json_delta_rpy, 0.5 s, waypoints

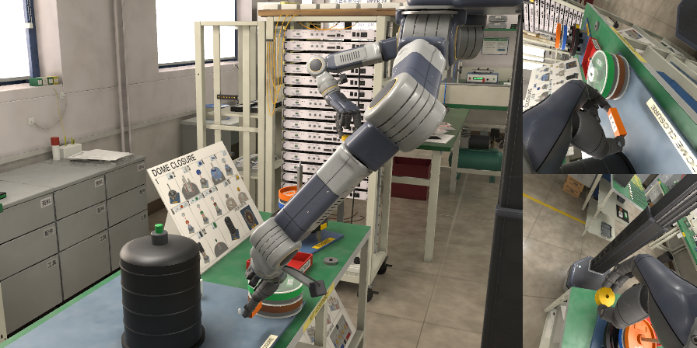R 409 -363 288, 0 0 -100, -95 32 0, 24, tips 15 25 124, 23 64 125, 6 64 126, -10 43 56, -22 42 51. L 348 419 76, 50 2 -87, -3 100 1, 28, tips 15 -16 124, 14 -75 125, 6 -43 66, -10 -40 59, -21 -40 53. Base. Camera -111 1341 611, 42 -87 -25, -90 -44 0

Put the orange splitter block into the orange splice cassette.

{"right": {"position": {"x": 0.2, "y": -0.2, "z": -0.1}, "rotation": {"roll": 0.1, "pitch": 0.0, "yaw": 0.0}, "grip": 0.09, "thumb": {"thumb_x": 1.4, "thumb_y": 17.0, "thumb_z": -4.1}, "index": {"index_x": -1.5, "index_y": -10.0, "index_z": -3.0}, "middle": {"middle_x": -0.2, "middle_y": -6.9, "middle_z": -2.8}, "ring": {"ring_x": -0.2, "ring_y": 0.3, "ring_z": -0.1}, "little": {"little_x": 0.4, "little_y": 0.0, "little_z": -0.1}}, "left": {"position": {"x": 18.1, "y": -74.1, "z": 75.3}, "rotation": {"roll": -0.3, "pitch": -0.1, "yaw": -3.3}, "grip": 0.14, "thumb": {"thumb_x": 1.0, "thumb_y": -20.8, "thumb_z": -4.0}, "index": {"index_x": 2.7, "index_y": 20.7, "index_z": -4.2}, "middle": {"middle_x": 0.0, "middle_y": -1.0, "middle_z": -3.8}, "ring": {"ring_x": -1.0, "ring_y": -1.7, "ring_z": -2.4}, "little": {"little_x": 0.0, "little_y": -1.0, "little_z": -2.0}}, "base": {"forward": 0.0, "left": -0.1, "turn_left": 0.0}}
